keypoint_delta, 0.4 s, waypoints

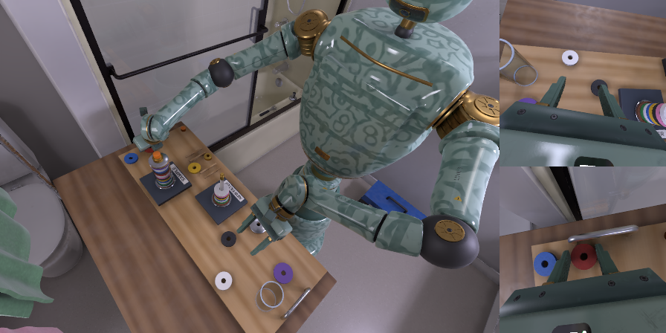R -310 724 608, -37 85 37, 71 0 70, 47. L 67 657 230, -56 74 -38, -54 2 84, 62. Base. Camera 1597, 9 80 59, 99 -11 0

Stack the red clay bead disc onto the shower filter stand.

R528459517497499442439499459 L500500500 B500500500
